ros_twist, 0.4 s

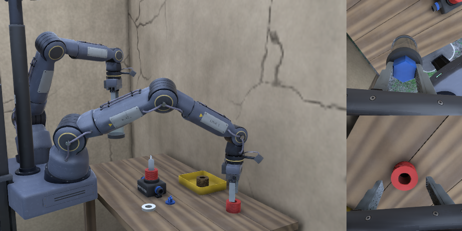R 526 -527 64, -1 0 -100, -84 -54 0, 76. L 412 80 341, 0 0 -100, -72 -70 0, 37. Base. Camera -491 -1358 589, 65 74 -18, 75 -66 -1

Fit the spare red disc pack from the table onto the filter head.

right_twist: {linear: {x: -0.002, y: -0.001, z: -0.076}, angular: {x: 0.00, y: 0.00, z: 0.00}}
right_gripper: {position: 0.076}
left_twist: {linear: {x: 0.000, y: 0.000, z: 0.000}, angular: {x: 0.00, y: 0.00, z: 0.00}}
left_gripper: {position: 0.027}
cmd_vel: {linear: {x: 0.000, y: 0.000}, angular: {z: 0.000}}
